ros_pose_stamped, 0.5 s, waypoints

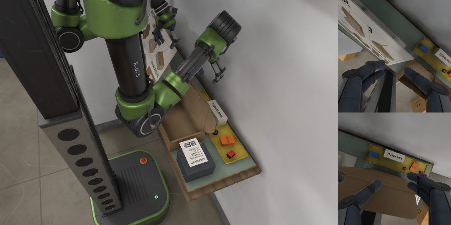R 413 -48 314, 22 -4 -97, 40 -91 13, 52, tips 0 -35 145, 12 34 147, -12 34 147. L 333 200 313, 7 9 -99, 55 -83 -3, 39, tips 0 28 145, 12 -28 146, -12 -28 146. Base. Camera 16 -600 885, 25 58 -77, 93 -37 2
right_pose: {position: {x: 0.4131, y: -0.0483, z: 0.3136}, orientation: {x: 0.971, y: 0.209, z: 0.106, w: 0.043}}
right_gripper: {position: 0.0524}
right_thumb: {thumb_x: 0.0000, thumb_y: -0.0355, thumb_z: 0.1453}
right_index: {index_x: 0.0115, index_y: 0.0341, index_z: 0.1470}
right_middle: {middle_x: -0.0115, middle_y: 0.0340, middle_z: 0.1466}
left_pose: {position: {x: 0.3333, y: 0.1999, z: 0.3134}, orientation: {x: -0.956, y: -0.287, z: -0.048, w: 0.031}}
left_gripper: {position: 0.0392}
left_thumb: {thumb_x: 0.0000, thumb_y: 0.0285, thumb_z: 0.1450}
left_index: {index_x: 0.0115, index_y: -0.0276, index_z: 0.1465}
left_middle: {middle_x: -0.0115, middle_y: -0.0280, middle_z: 0.1463}
base: {forward: 0.0000, left: 0.0000, turn_left: 0.000}

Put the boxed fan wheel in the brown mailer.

right_pose: {position: {x: 0.4237, y: -0.0476, z: 0.3042}, orientation: {x: 0.982, y: 0.176, z: 0.069, w: 0.013}}
right_gripper: {position: 0.0521}
right_thumb: {thumb_x: 0.0000, thumb_y: -0.0351, thumb_z: 0.1460}
right_index: {index_x: 0.0115, index_y: 0.0345, index_z: 0.1471}
right_middle: {middle_x: -0.0115, middle_y: 0.0342, middle_z: 0.1467}
left_pose: {position: {x: 0.3590, y: 0.2374, z: 0.3548}, orientation: {x: -0.923, y: -0.378, z: -0.066, w: -0.027}}
left_gripper: {position: 0.0393}
left_index: {index_x: 0.0115, index_y: -0.0283, index_z: 0.1464}
left_middle: {middle_x: -0.0115, middle_y: -0.0281, middle_z: 0.1463}
base: {forward: 0.0001, left: 0.0001, turn_left: 0.000}
